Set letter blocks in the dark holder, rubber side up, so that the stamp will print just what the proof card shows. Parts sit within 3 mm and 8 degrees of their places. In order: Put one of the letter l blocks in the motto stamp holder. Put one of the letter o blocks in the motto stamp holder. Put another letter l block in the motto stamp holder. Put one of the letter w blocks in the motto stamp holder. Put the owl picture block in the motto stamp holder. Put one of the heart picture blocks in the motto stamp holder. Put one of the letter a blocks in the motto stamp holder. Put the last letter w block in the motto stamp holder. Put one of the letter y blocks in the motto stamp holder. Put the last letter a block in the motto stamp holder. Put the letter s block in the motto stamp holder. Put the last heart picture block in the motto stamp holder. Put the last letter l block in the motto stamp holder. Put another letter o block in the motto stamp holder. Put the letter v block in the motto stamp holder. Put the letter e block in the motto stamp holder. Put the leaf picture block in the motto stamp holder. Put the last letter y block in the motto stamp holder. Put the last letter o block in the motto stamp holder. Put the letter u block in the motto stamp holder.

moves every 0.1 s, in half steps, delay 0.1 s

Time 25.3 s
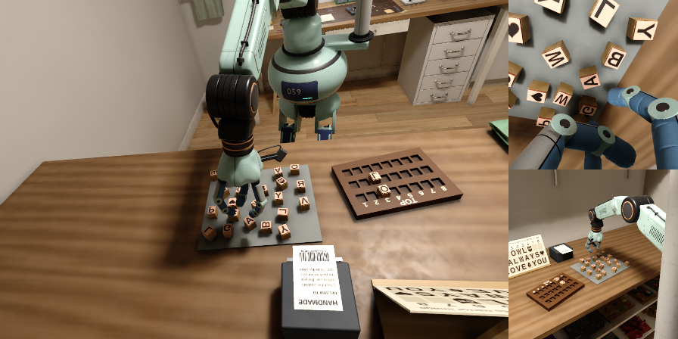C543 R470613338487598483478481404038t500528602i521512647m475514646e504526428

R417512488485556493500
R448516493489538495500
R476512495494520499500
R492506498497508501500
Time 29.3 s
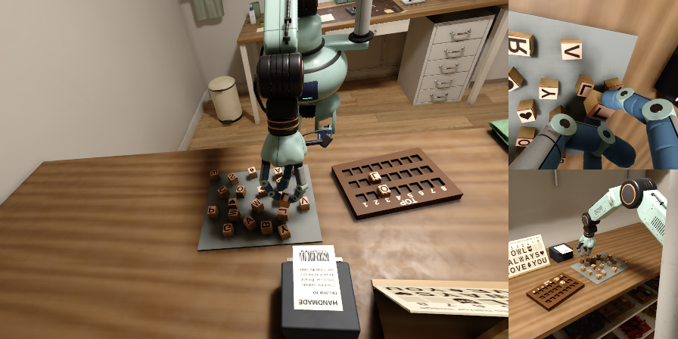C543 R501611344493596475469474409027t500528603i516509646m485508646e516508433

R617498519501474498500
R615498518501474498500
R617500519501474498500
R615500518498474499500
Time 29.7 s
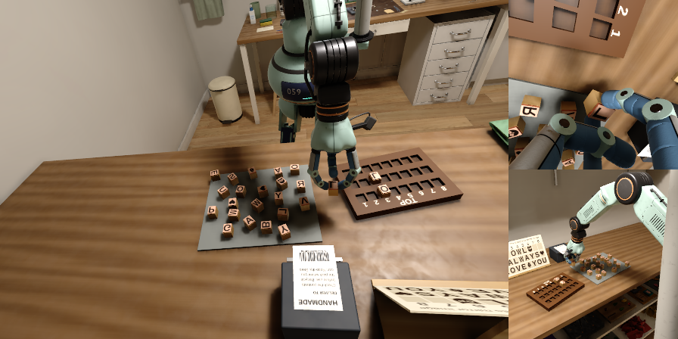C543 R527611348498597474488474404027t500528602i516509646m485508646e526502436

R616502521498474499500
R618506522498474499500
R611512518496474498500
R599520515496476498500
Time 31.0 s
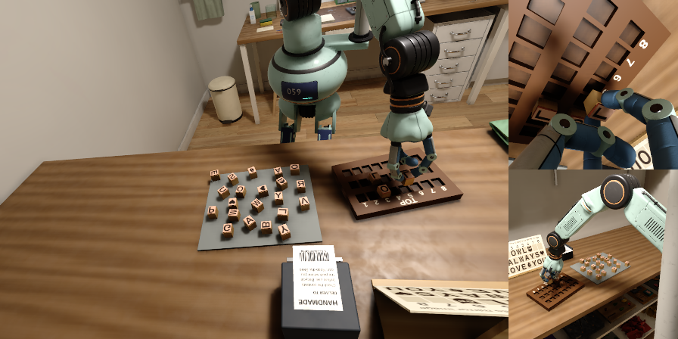C543 R566618353505596471517471406027t500528602i516509646m485508646e545503436

R503516499
R497516501
R497516501
R500514500
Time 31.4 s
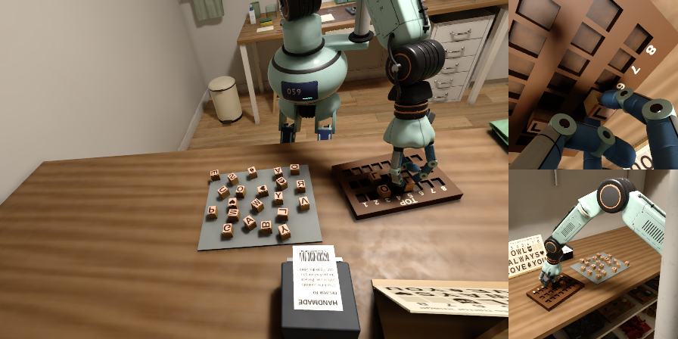C543 R567622353502596471517471406027t500528603i516509646m485508646e547506435

R500512500
hold
hold
hold
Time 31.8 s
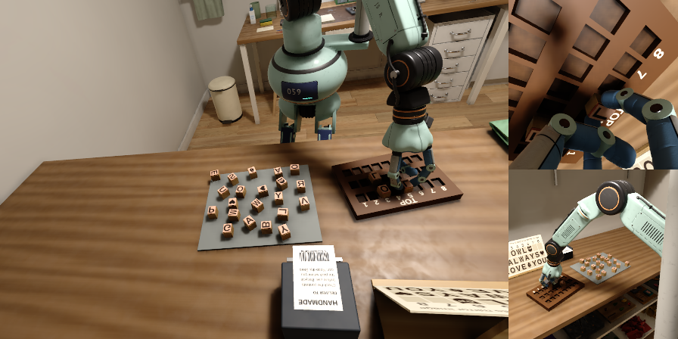C543 R567624353502596471517471406027t500528602i516509646m485508646e547507434

hold
Ri507504500m491505500
Ri509505499m492505498
Ri508505498m492505498
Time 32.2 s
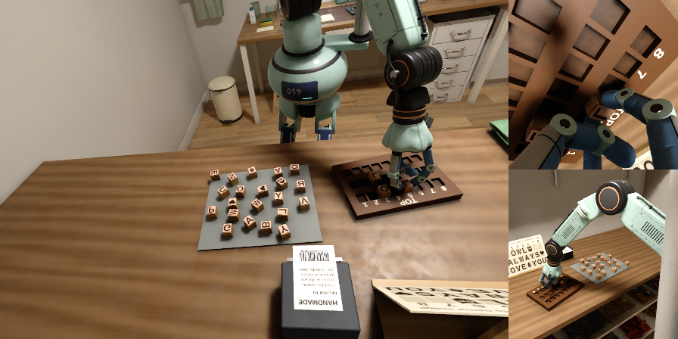C543 R567624353502596471517471406030t500528603i518510645m482509646e547507434

Ri507504500m493504500
Ri501501502m498502502
Ri499500502
Rm502500501
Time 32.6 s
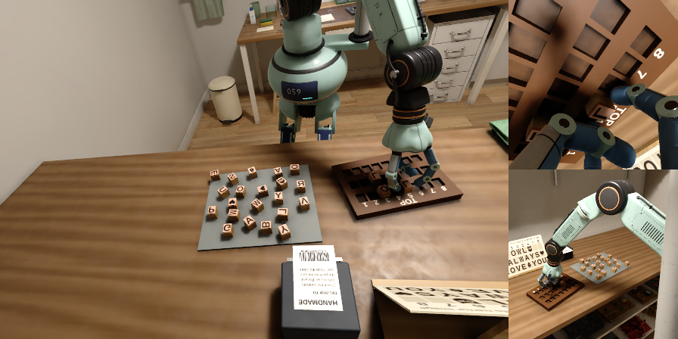C543 R567624353502596471517471406042t500528602i526514646m475514646e547507434

hold
hold
Ri499500500
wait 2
R500484500
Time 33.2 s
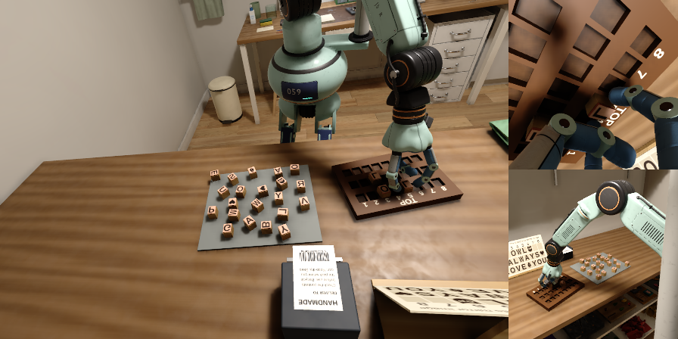C543 R567624353502596471517471406039t500528602i523514646m477514646e547507434

R493466501
R457462498503504499500
R419468493504508500500
R397476490505510498500
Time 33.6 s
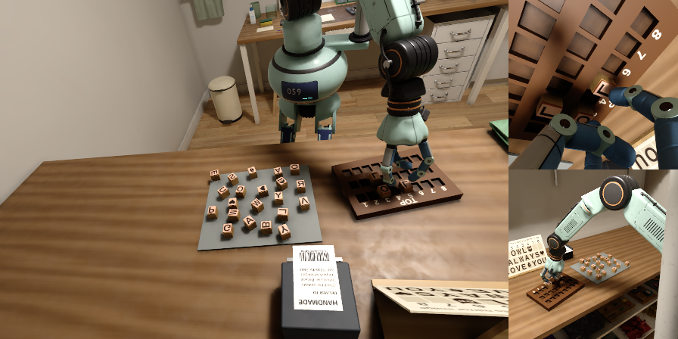C543 R560618353501596472515472405039t500528603i523514646m477514646e544503436

R388484490507510499500
R386488489507512499500
R385492491507512499500
R385494491507510499500
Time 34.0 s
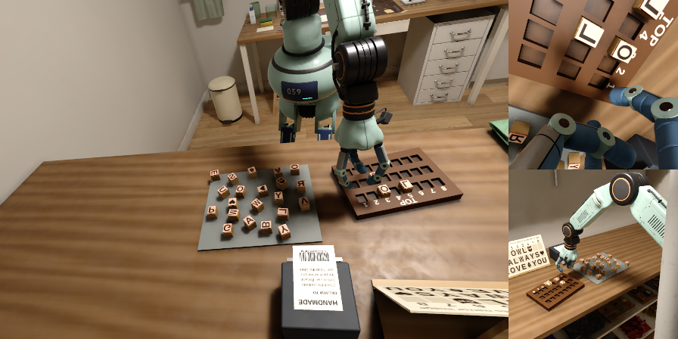C543 R536614351501597476507476403039t500528602i523514646m477514646e533502436

R385494491507510499500
R386494489504510500500
R384496488506510501500
R386498489506512501500
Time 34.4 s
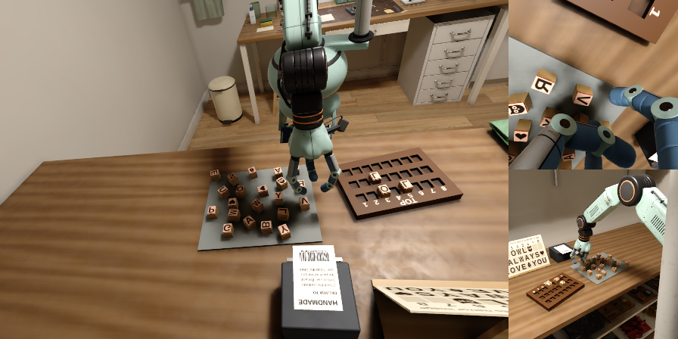C543 R510613349500598481499481402039t500528602i523514646m477514646e520504435

R387498492506512501500
R386498489506510501500
R388502490504510500500
R390506491504510500500
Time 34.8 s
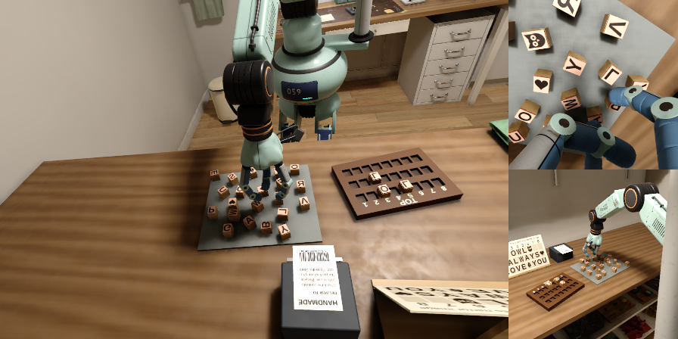C543 R481613347499599486490486401039t500528603i523514646m477514646e506515432

R399508490506510501500
R426514492504508500500
R458516496502504501500
R483508499
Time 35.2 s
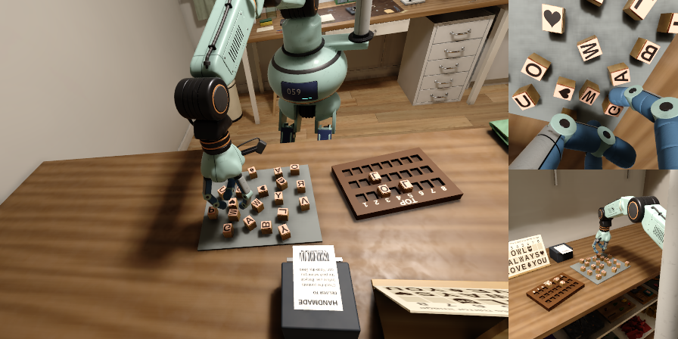C543 R465615346499599490485490402039t500528602i523514646m477514646e498526430

R496502500
hold
hold
R501514507500502500500
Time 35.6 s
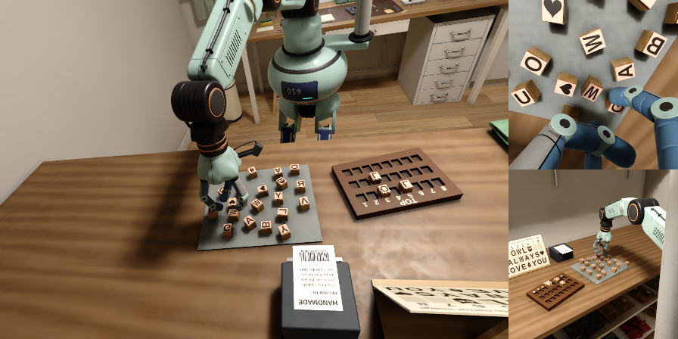C543 R464615346498599490485490402039t500528603i523514646m477514646e497528429

R500530513
R499534511500502500500
R499532506
R499528502
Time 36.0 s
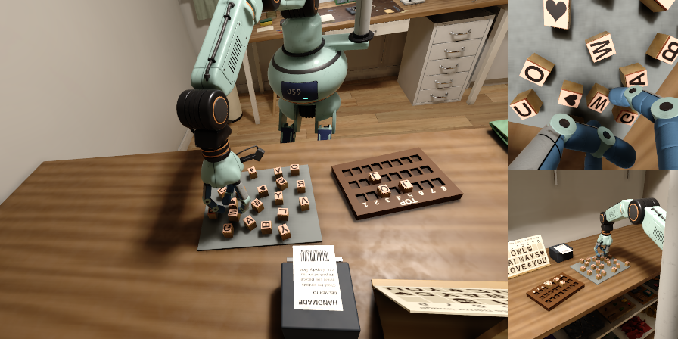C543 R464622348498599490483490402039t500528602i523514646m477514646e497529429

R500522500
R500512500
hold
hold
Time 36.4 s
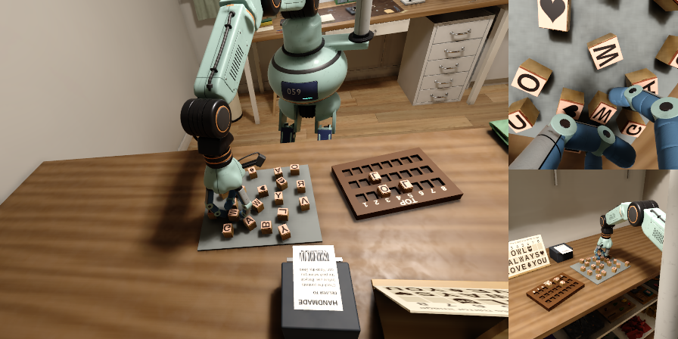C543 R464625348498599490483490402039t500528602i523514646m477514646e496530429

hold
Ri494496500m507496500
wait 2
Ri496498500m503498500
Ri494498500m504498500
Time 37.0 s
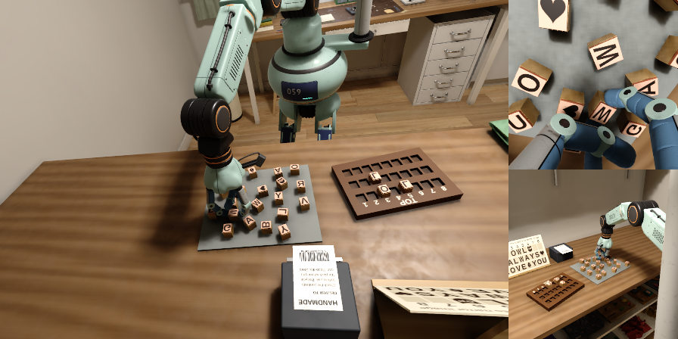C543 R464625348498599490483490402032t500528603i519510647m482510647e497530429

Ri492497500m506497499
Ri491497499m508497498
Ri490497497m509497497
Ri489498495m511498496
